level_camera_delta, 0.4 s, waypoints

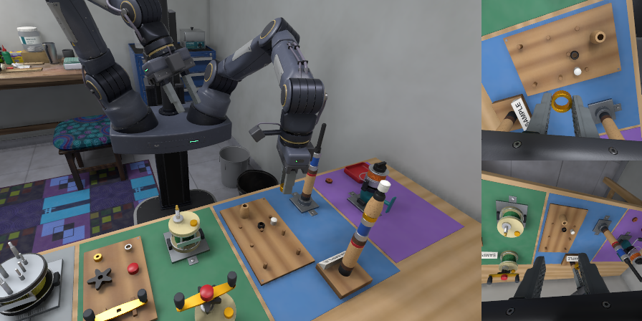R -119 252 624, 45 87 -19, 67 -18 72, 42. L 133 397 496, 1 100 -1, -7 1 100, 26. Base. Camera 583, 3 56 83, 100 -6 0

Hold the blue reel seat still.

R614572504476468467500 L541405547501449500475 B500500500
